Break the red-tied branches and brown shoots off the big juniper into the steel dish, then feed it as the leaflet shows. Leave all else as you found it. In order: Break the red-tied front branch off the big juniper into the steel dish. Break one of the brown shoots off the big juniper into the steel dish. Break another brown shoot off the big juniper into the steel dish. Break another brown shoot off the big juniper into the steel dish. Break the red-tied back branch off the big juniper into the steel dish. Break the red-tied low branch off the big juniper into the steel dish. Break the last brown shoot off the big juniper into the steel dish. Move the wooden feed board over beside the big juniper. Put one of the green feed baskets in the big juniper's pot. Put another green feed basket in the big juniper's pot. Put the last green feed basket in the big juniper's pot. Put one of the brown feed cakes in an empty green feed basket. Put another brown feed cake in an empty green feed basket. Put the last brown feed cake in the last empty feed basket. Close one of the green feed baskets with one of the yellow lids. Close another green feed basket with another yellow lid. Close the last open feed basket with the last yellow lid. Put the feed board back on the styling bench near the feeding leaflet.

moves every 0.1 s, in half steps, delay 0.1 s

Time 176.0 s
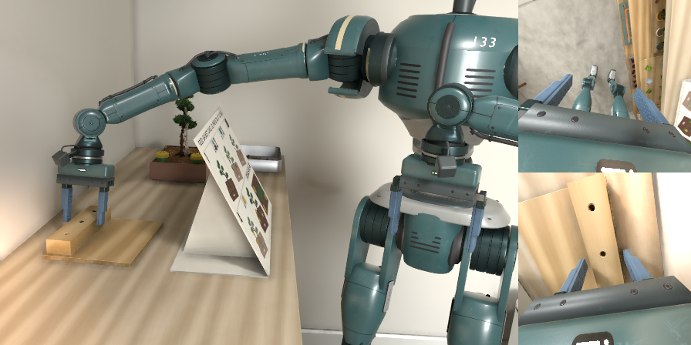C515 R410603514498598481400500510066e474523557 L574577441501600500413501549110e642531413

R511418500500500500540
R521412502500500500539
R528406500
R534402501
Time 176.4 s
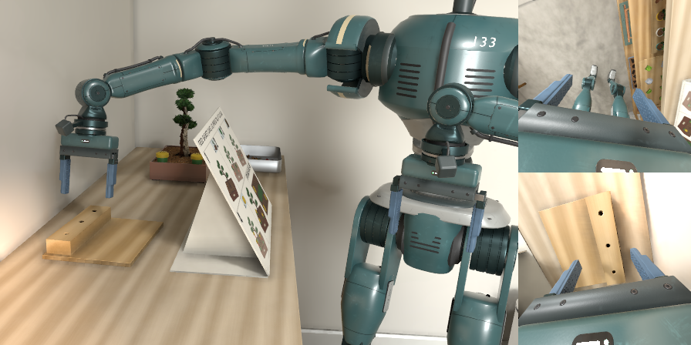C515 R413588514497598481401499510093e475517564 L574577440501600500413501549110e642531413

R536400501
R536400501
R534404501
R532410500
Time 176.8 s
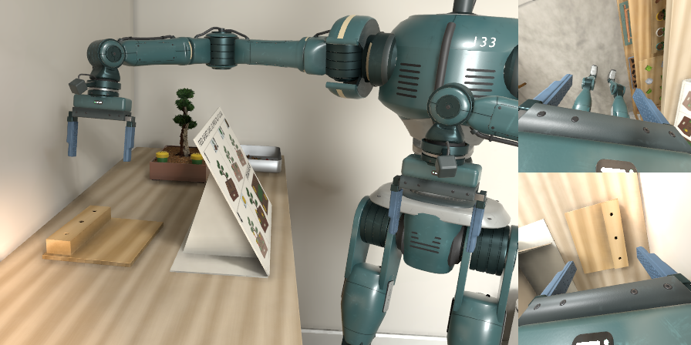C515 R421564515497598481401499510110e479511575 L574577441501600500413501549110e642531413

R525430501
R517454500
R506478500
R503492499
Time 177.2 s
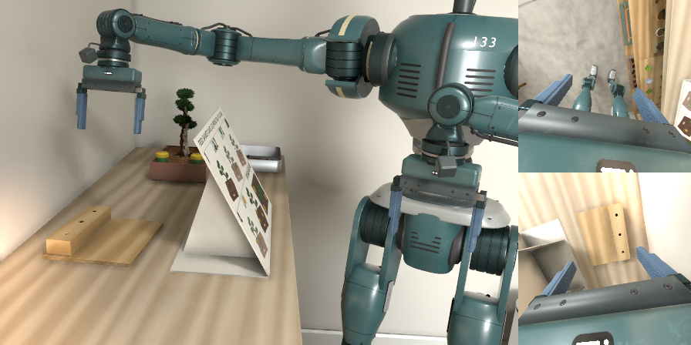C515 R425554515497598482401499510110e480510578 L574577441501600500413501549110e642531413

hold
hold
hold
hold
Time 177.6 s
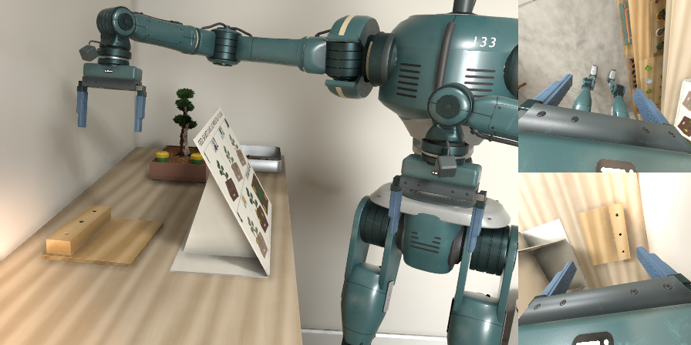C515 R425553515497598481401499510110e479510577 L574577441501600500413501549110e642531413

hold
hold
hold
hold
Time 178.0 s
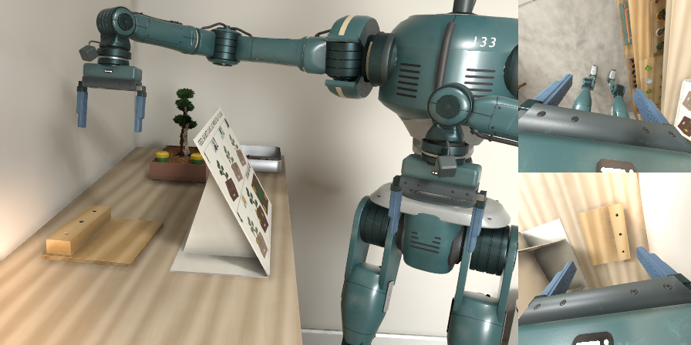C515 R425553515497598481401499510110e479510577 L574577441501600500413501549110e642531413

done
